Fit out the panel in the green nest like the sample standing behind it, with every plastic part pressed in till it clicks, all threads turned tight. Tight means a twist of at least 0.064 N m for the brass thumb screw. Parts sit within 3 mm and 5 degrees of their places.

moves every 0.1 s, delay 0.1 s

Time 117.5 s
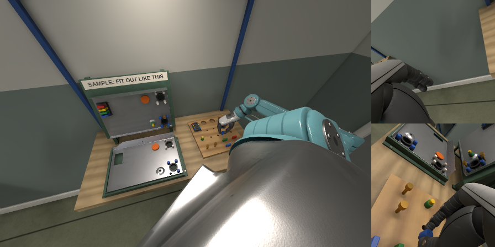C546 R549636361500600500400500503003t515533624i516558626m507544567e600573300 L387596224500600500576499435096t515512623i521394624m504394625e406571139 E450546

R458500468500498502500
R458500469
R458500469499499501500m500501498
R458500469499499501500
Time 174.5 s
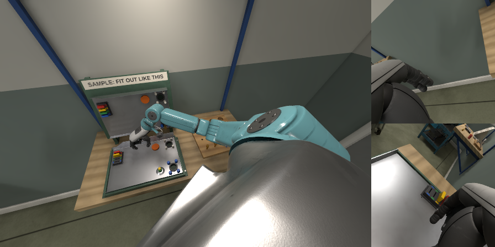C546 R447638340500600500404500473028t515518624i515577625m506544574e537595328 L387596224500600500576499435096t515512623i521394624m504394625e406571139 E450546

R551500510i500499500
R550500510
R550500511500499500500
R551501511
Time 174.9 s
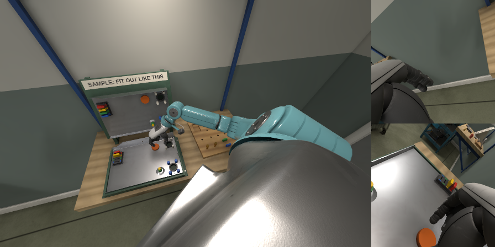C546 R467638344500600500404500472027t515518624i515576625m506544574e553592328 L387596224500600500576499435096t515512623i521394624m504394625e406571139 E450546

R551501510
R550500510
R550500510
R551500510500499499500e534475492
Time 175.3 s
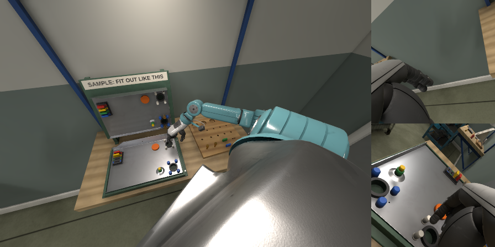C546 R489637348499600500404500472027t515518624i515576625m506544574e572582327 L387596224500600500576500435096t515512623i521394624m504394625e406571139 E450546

R551501510
R551501510
R551501510
R551501510499499500500
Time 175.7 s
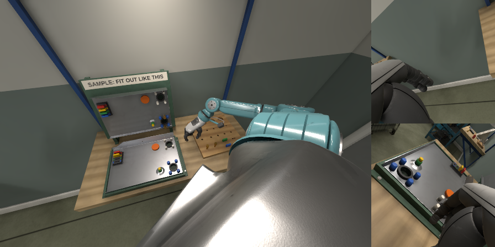C546 R511637353500600501404500471027t515518624i515576625m506544574e586572323 L387596224501600500576499435096t515512623i521394624m504394625e406571139 E450546

R551501510
R551501510
R552501510
R552501510
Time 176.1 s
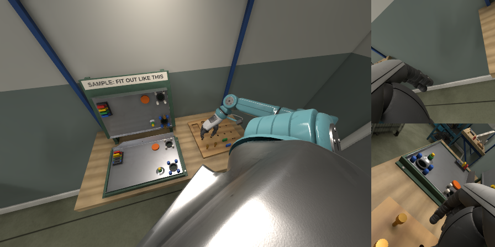C546 R532637357499600500405499470027t515518624i515576625m506544574e594571314 L387596224500600500576499435096t515512623i521394624m504394625e406571139 E450546

R551501510500499499500
R548503509
R535509507
R520515503
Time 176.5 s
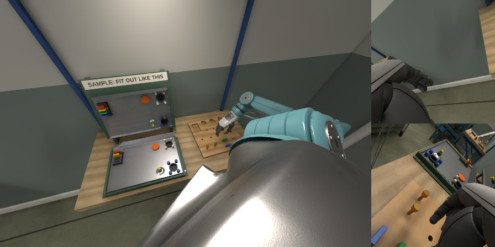C546 R553638361499600500405499469027t515518624i515576625m506544574e597571309 L387596224500600500576500435096t515512623i521394624m504394625e406571139 E450546

R508512501
hold
R501501500500500499500
R500500500
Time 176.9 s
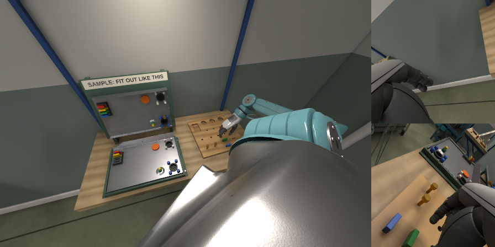C546 R557642362499600500405499469027t515518624i515576625m506544574e597572309 L387596224500600500576499435096t515512623i521394624m504394625e406571139 E450546

R500501500t500502500i500498500
R502509497t500504500i500495500
R504517494500499500500
R503516495t500504500i500496500
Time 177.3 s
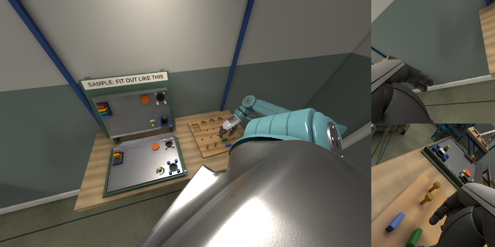C546 R558646360500600500405500469022t515521624i515572625m506544574e596573308 L387596224500600500576499435096t515512623i521394624m504394625e406571139 E450546

R501510499t500503500i500496500
R500505500t500503500i500496500
R500502500t500503500i500496500e501497501
Rt500503500i500496500
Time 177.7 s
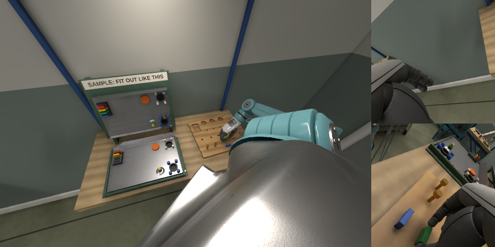C546 R558648360500600500405500468017t515524624i515568625m506544574e596575308 L387596224500600500576499435096t515512623i521394624m504394625e406571139 E450546

Rt500504500i500496500
Ri500501500
R500499500t500502499i500497499
R500492500t500506499i501491498m500500498
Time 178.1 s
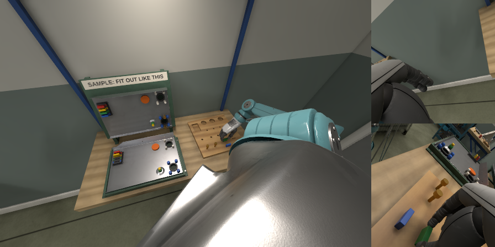C546 R558648360500600500405500468015t515526624i515568626m506544574e596574308 L387596224500600500576499435096t515512623i521394624m504394625e406571139 E450546

R499483500t501510497i502486496m500500497
R497472499t501512497m500500497
R492465498t501513497i502488497m500500497
R475473495m500500497
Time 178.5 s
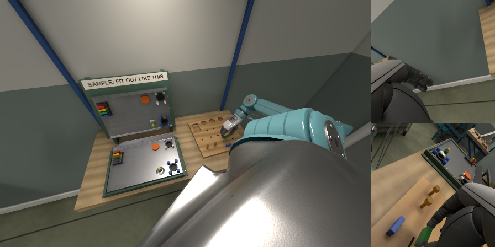C546 R557639360500600500405500468013t515526624i516565625m506544571e598571307 L387596224500600500576500435096t515512623i521394624m504394625e406571139 E450546

R458486491500501500500m500500497
R449495489m500500497e496498509
R447499489e493497515
R447500489m500500497
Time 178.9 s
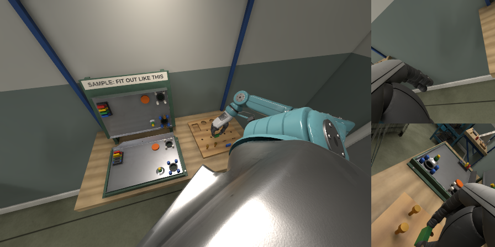C546 R539634356501600500405501469013t515527624i516565625m506544568e598569308 L387596224500600500576500435096t515512623i521394624m504394625e406571139 E450546

R448500489500501501500
R447500489m500500497
R446500489
R447500489
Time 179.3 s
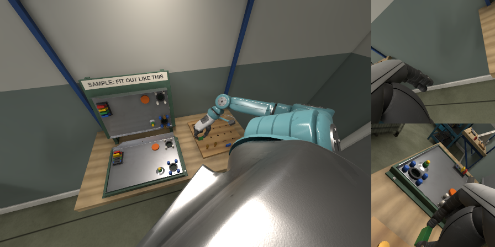C546 R516634351500600500405500470013t515527624i516565625m507544564e593568317 L387596224500600500576499435096t515512623i521394624m504394625e406571139 E450546

R447500489500501501500m500501499
R448501489
R448501490500501501500
R447500489
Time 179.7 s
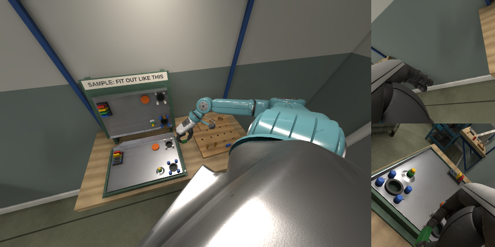C546 R494634346500600500404500471014t515527624i516565625m507545563e582569329 L387596224500600500576499435096t515512623i521394624m504394625e406571139 E450546

R446499489500501500500
R446500489
R447500488
R447500488
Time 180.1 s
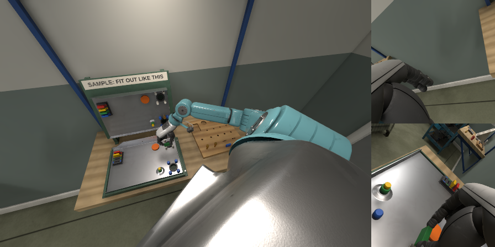C546 R468634340501600500404500471014t515527624i516565625m507545563e559586331 L387596224500600500576499435096t515512623i521394624m504394625e406571139 E450546

R447500489
R448500489500501501500
R448499488
R448499488
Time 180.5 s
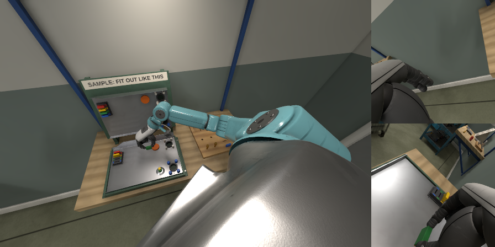C546 R445634336500600499404500472014t515527624i516565625m507545563e537593330 L387596224500600500576499435096t515512623i521394624m504394625e406571139 E450546

R447500489501501500500
R447500489
R448500488
R449501488500501501500
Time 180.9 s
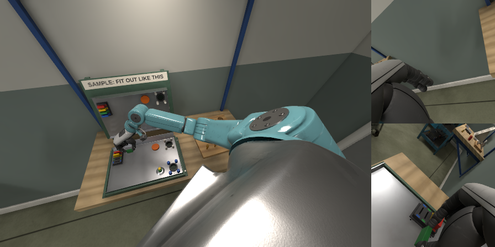C546 R422634331501600500404501473014t515527624i516565625m507545563e514592326 L387596224500600500576499435096t515512623i521394624m504394625e406571139 E450546

R453503490
R470512494
R488519497
R498515500
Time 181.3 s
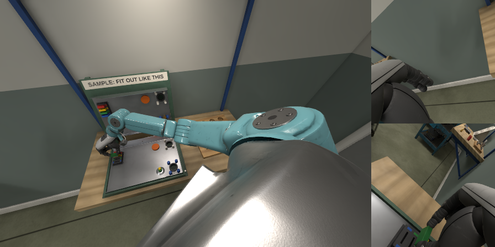C546 R409638328501600500404500474014t515527624i516565625m507545563e501589321 L387596224500600500576499435096t515512623i521394624m504394625e406571139 E450546

hold
Rt502512497
hold
R501501500
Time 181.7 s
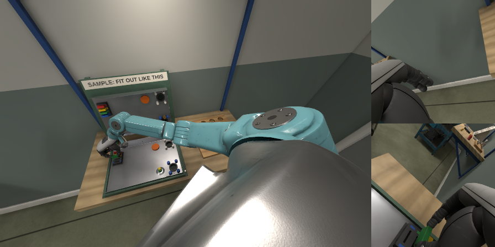C546 R409640328500600500404500474014t516527624i516565625m507545563e500589320 L387596224500600500576499435096t515512623i521394624m504394625e406571139 E450546

R501503501
R500506502500501500500
R500507501
R500506500
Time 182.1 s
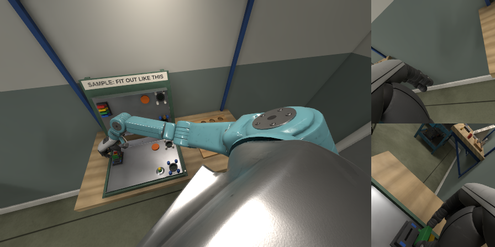C546 R409641328500600500403500475014t516527624i516565625m507545563e500590320 L387596224500600500576499435096t515512623i521394624m504394625e406571139 E450546

R500504500
R500503500
hold
hold
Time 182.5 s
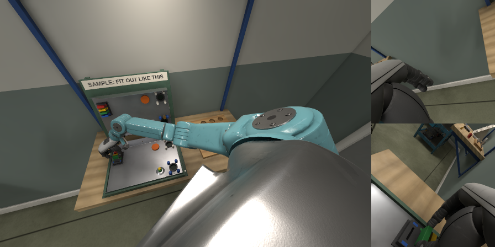C546 R408643328500600500403500475014t516527624i516565625m507545563e500590319 L387596224500600500576500435096t515512623i521394624m504394625e406571139 E450546

Rt502515496i502485496
R500502500t502525492i503476491
R501505500t502528490i504473489
R501507500t502529490i505472489
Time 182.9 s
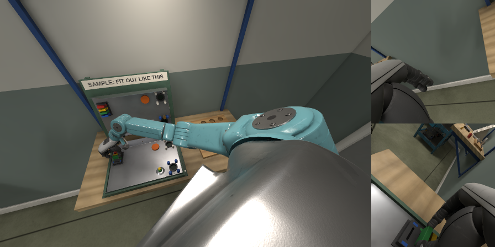C546 R408643328500600500403500475013t517527624i515565625m507545563e500590319 L387596224500600500576500435096t515512623i521394624m504394625e406571139 E450546

R502508501
R502509501
hold
hold
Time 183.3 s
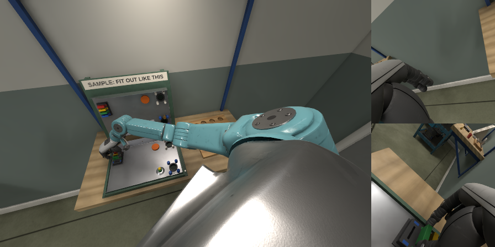C546 R408644328499600500403499475012t515528624i518565625m507545563e500590319 L387596224500600500576500435096t515512623i521394624m504394625e406571139 E450546

hold
R502503500t502515496i500485495
R502501499t501500500i500499500
R501501500t500499500i500501500
